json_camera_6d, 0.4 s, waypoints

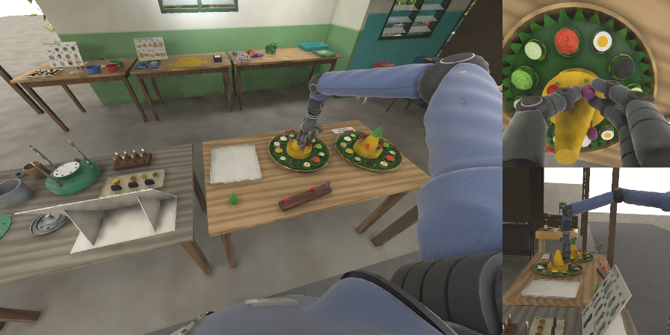R 328 -141 1045, 0 70 71, -88 34 -33, 10, tips 0 -18 176, 15 16 178, -15 14 178. Base. Camera 1548, 0 -69 -72
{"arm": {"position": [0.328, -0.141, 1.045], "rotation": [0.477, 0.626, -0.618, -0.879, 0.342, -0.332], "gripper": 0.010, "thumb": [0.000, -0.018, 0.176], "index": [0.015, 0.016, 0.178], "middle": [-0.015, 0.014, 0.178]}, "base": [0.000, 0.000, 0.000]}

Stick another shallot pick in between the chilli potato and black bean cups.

{"arm": {"position": [0.329, -0.134, 1.052], "rotation": [0.477, 0.626, -0.617, -0.879, 0.342, -0.332], "gripper": 0.000, "thumb": [0.000, -0.007, 0.172], "index": [0.015, 0.008, 0.175], "middle": [-0.015, 0.005, 0.175]}, "base": [0.000, 0.000, 0.000]}
